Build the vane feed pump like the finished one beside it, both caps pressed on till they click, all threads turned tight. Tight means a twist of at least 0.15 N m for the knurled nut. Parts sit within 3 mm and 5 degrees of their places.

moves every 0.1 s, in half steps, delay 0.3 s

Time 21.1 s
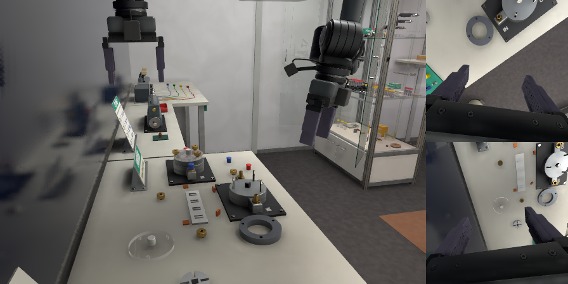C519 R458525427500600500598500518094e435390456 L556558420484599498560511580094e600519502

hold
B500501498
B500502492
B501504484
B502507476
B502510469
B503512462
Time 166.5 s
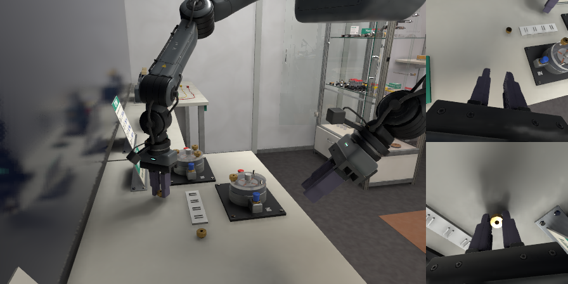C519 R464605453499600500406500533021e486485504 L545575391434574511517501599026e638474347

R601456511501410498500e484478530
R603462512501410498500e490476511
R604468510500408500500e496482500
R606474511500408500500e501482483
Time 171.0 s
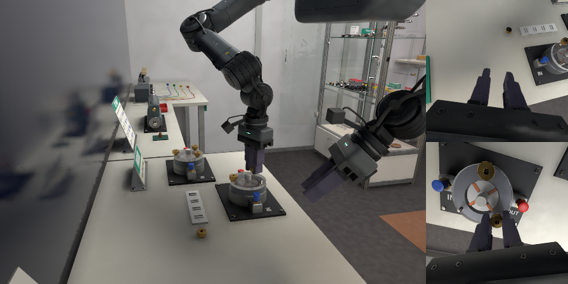C519 R528594460500600499461501592021e490501518 L545575391434574511517501599026e638474347

R498502499500616500500e502500496
R498502499500616500500e502500496
R498502499500614500500e501500498
R498502499500614500500e498496495
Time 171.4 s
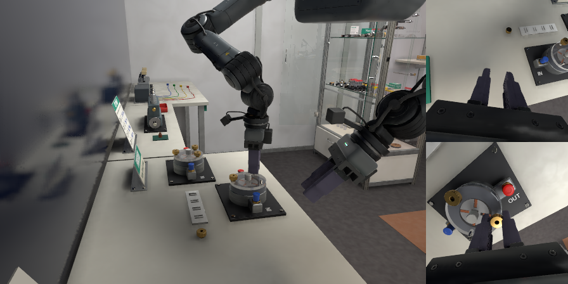C519 R528594460499600500545501590021e490501517 L545576391434574511517501599026e638474347

R498502499500616500500e499498497
R498502499500614500500e500500500
R498502499500614500500e498498499
R498502499500614500500e501502503
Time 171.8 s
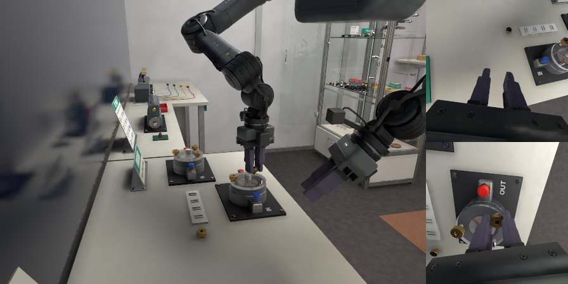C519 R528594460499600500597501524021e490500516 L546576391434574511517501599026e638474347

R498502499500610500500
R498502499498588499500
R498502499498562499500e506514512
R498502499500550500500
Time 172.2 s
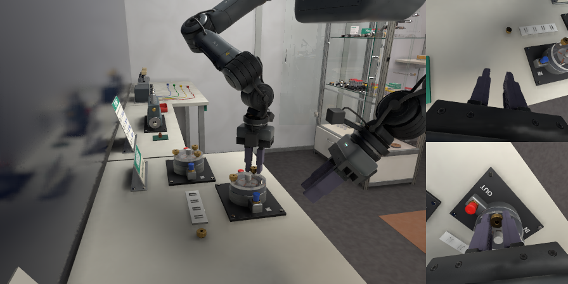C519 R528594460500600501576501435021e490502517 L545575390434574511517501599026e638474347

R499502497500548500500e533550529
R499504497498542499510e560582551
R496506498498524499508e547558536
hold
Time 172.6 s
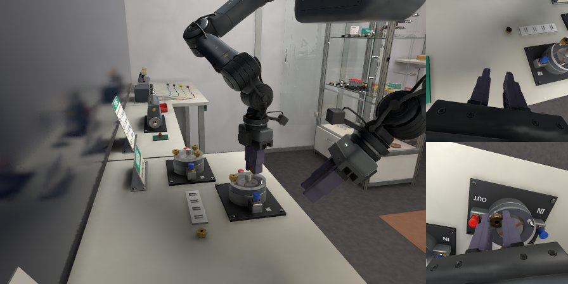C519 R528594460500600501547501412021e494508521 L545576391434574511517501599026e638474347

hold
hold
hold
hold
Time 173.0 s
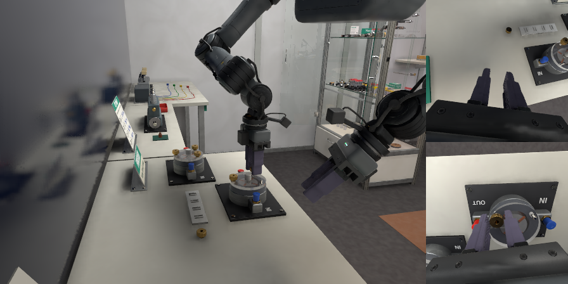C519 R528595459500600500533500405031e500515525 L545575390434574511517501599026e638474347

hold
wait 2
R503496499500454500500e467460476
R503496499500406500500e437418450
R496498500502390501500e449424454
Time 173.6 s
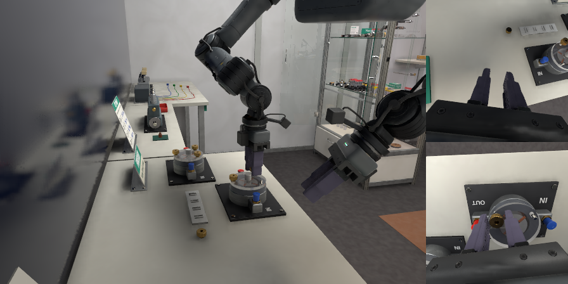C519 R528595459500600500533500405029e500515526 L545575391434574511517501599026e638474347

R498498504500388500500
R504500502500388500500
R500500500500388500500e485468475
R501498498500388500500
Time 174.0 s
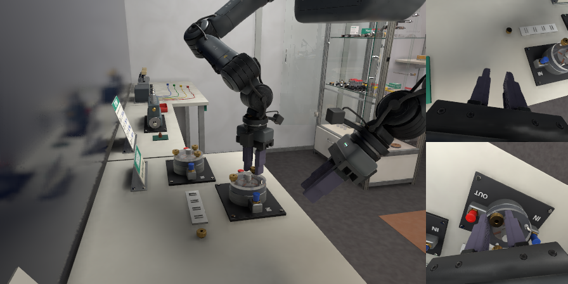C519 R528594459500600500589500455029e490502517 L545575390434574511517501599026e638474347

R500498500500388500500
R499500502500388500500
R500500500500388500500
R501500498500390500500
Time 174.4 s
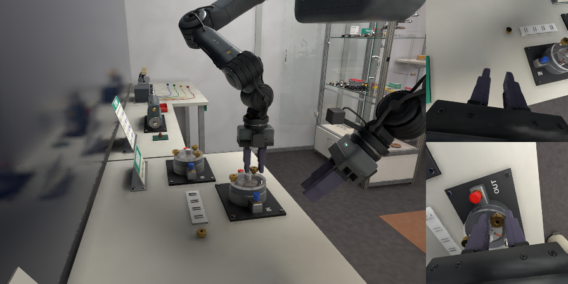C519 R528594459499600500596501528029e487495512 L545575390434574511517501599026e638474347

R500500500500390500500
R500498500500388500500
R500498500500388500500e497460470
R502500501500388500500
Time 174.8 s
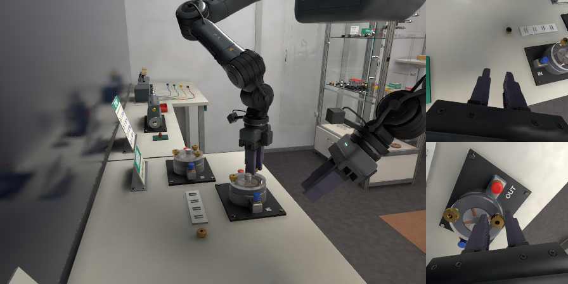C519 R528594459499600500542501591029e486488508 L545575390434574511517501599026e638474347

R500500500500388500500
R500500500500388500500e501480483
R500498500500388500500e499494497
R502500501500390500500e498496499
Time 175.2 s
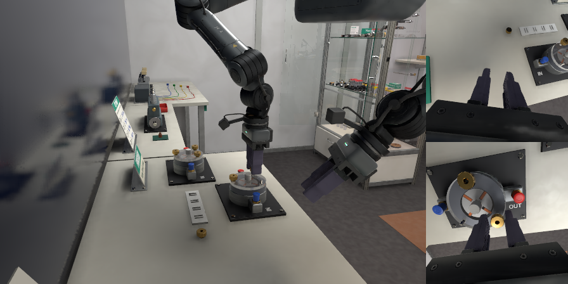C519 R528594459500600499459500591029e485480501 L545575390434574511517501599026e638474347

R500500500500390500500e498502504
R500498500500388500500e499500502
R500500500500388500500e499500502
R500500500500388500500e501500498
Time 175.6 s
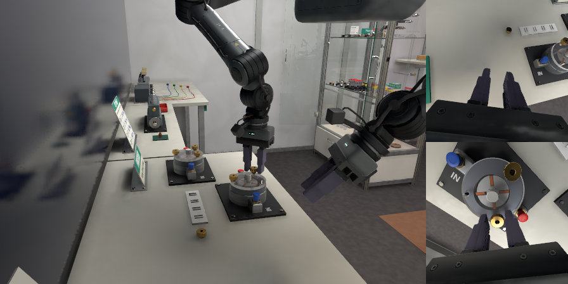C519 R529594460500600500404500529029e485479500 L545576391434574511517501599026e638474347

R500500500500388500500e500494496
R500500500500388500500e499496497
R500500500500388500500e499500502
R500498500500388500500e500494496
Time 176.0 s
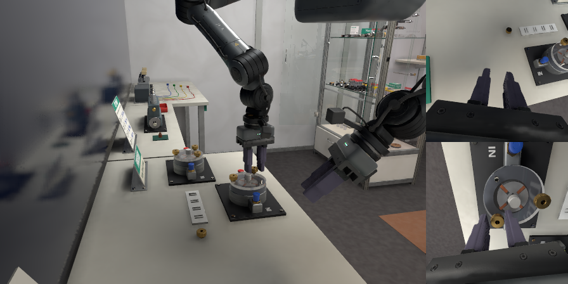C519 R529594460500600500422500438029e485479500 L545576391434574511517501599026e638474347

R500498500500390500500
R500500500500388500500
R500500500500396500471
R500500500501436498500
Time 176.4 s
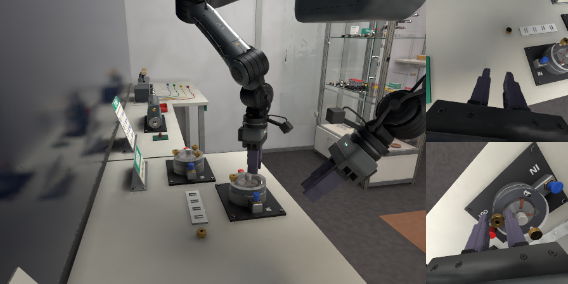C519 R528594460500600500495500400029e486477497 L545576391434574511517501599026e638474347

hold
R499500502500498500500
hold
hold
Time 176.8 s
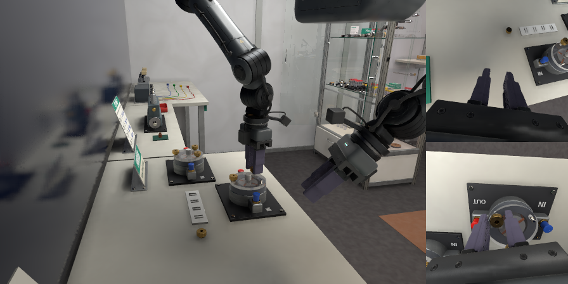C519 R528594459500600501544500410029e487472493 L545575390434574511517501599026e638474347

hold
hold
R502500501500548500500
R502500501500594500500
R502500501500610500500
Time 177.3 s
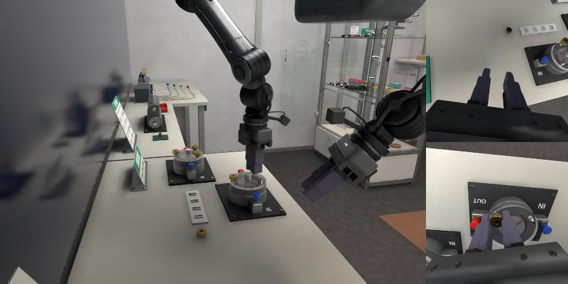C519 R528594460500600500544500410022e487472493 L545575390434574511517501599026e638474347

R502500501500612500500
R502500501500612500500
R502500501500612500500
R502500501501612498500
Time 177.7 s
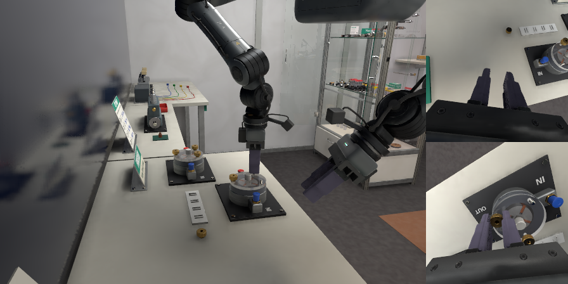C519 R528594459500600500458500409022e485480500 L545575390434574511517501599026e638474347

R502500501501612498500
R502500501500612500500
R502500501500612500500
R502500501500612500500
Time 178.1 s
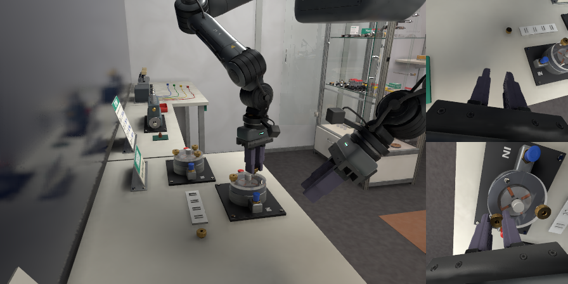C519 R528594459500600500408500462022e485488508 L545575390434574511517501599026e638474347

R502500501500612500500
R502500501500612500500
R502500501500612500500
R502500501500612500500e512524517
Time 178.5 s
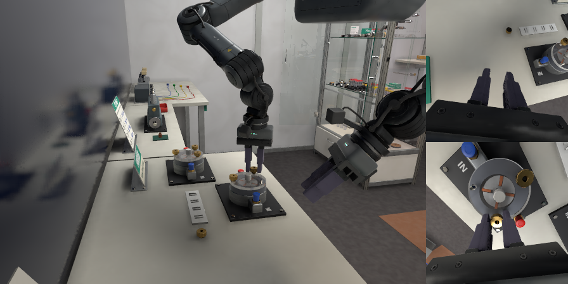C519 R528594459500600500410500545022e487496514 L545575390434574511517501599026e638474347

R502500501500612500500e503506504
R503500499500612500500e499498497
R503500499500612500500e500502500
R503500499500612500500e499498497
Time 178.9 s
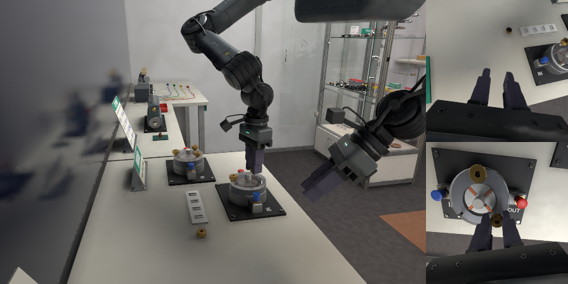C519 R528594460499600500475500597022e489501517 L545575390434574511517501599026e638474347

R503500499500612500500e497496496
R503500499500612500500e499498497
R503500499500612500500e499498497
R503500499498610499500e500500500
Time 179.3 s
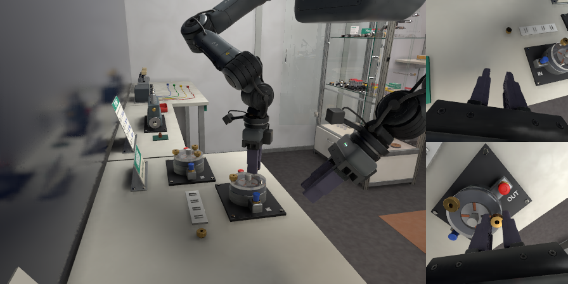C519 R528594460499600500557500582022e489500516 L545575391434574511517501599026e638474347

R503500499498612499500e498496499
R503500499500612500500e500500500
R503500499500612500500e500500500
R501500498500612500500e504508506
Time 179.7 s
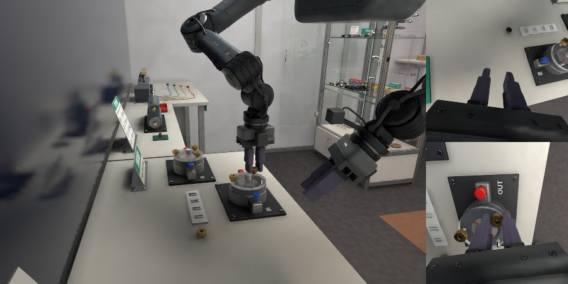C519 R528594460499600500599501511022e489500516 L545575391434574511517501599026e638474347

R501500498500606500500
R501500498500584500500
R501500498500558500500
R501500498500546500500
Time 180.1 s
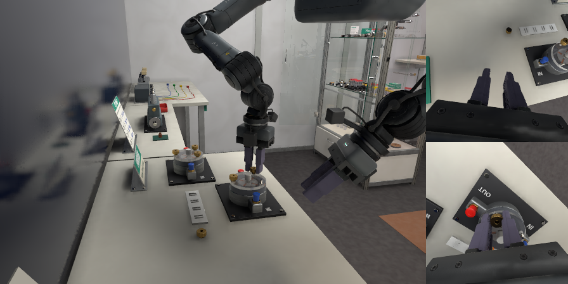C519 R528594460500600501575501434022e491502517 L545576391434574511517501599026e638474347

R502500496498544499500e527542526
R501502498498538499510e549570541
R501502498498520499508e539550530
hold
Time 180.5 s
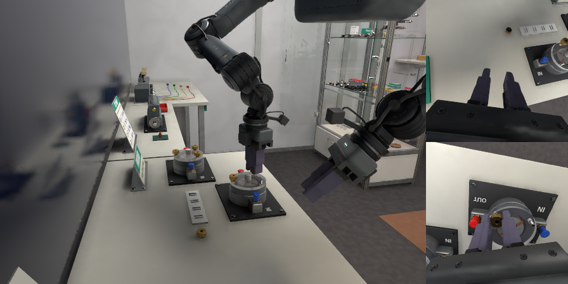C519 R528594460500600501543501410022e494508521 L545576391434574511517501599026e638474347

hold
hold
R498502499500500500500
hold
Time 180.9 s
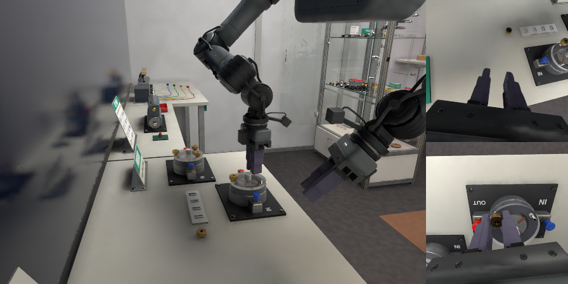C519 R529594460500600500535500406028e499514524 L545575391434574511517501599026e638474347

hold
hold
R500500500498452499500e466458479
R500500500500404500500e442422459
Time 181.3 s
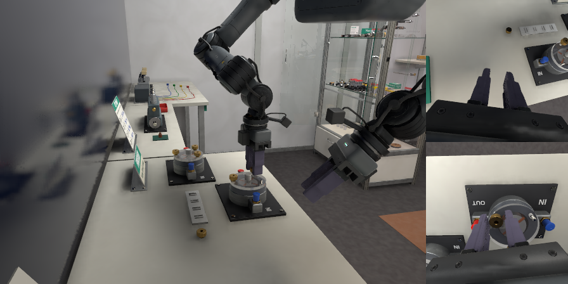C519 R528594459500600500535500406030e499514524 L545575391434574511517501599026e638474347

R495498502500390500500e456434461
R502500501500388500500
R503500504500388500500e484468479
R500500500500388500500
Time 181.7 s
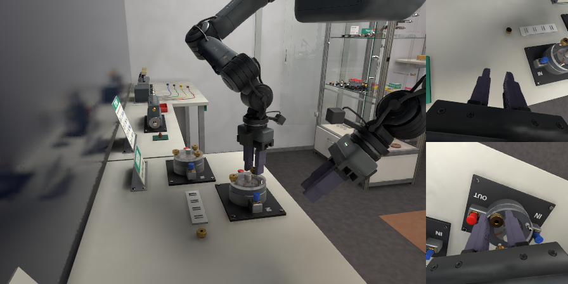C519 R528594459500600500580500440030e491503518 L545575390434574511517501599026e638474347

R498500499500388500500
R502500501500388500500
R500500500500388500500
R498500499500390500500
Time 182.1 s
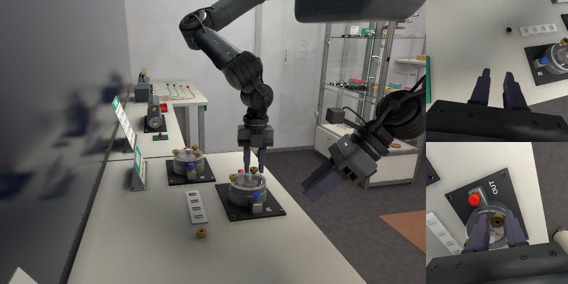C519 R528595460500600500595500531030e488497514 L545575390434574511517501599026e638474347

R500498500500390500500
R500500500500388500500
R500500500500388500500e495462469
R500500500500388500500
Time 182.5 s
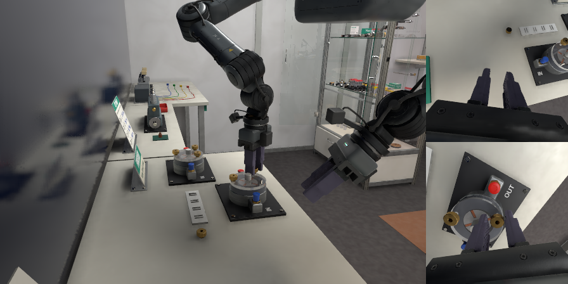C519 R528594460499600500540500592030e486490509 L545575391434574511517501599026e638474347

R500498500500388500500
R500500500500390500500
R500500500500390500500e501480483
R500500500500388500500e500498500
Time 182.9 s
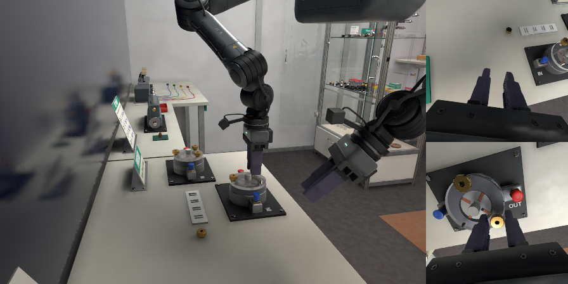C519 R528594460500600500466500594030e485482502 L545575391434574511517501599026e638474347

R502500501500388500500e500500500
R500500500500388500500e500500500
R500500500500388500500e498494499
R500500500500390500500e500498500
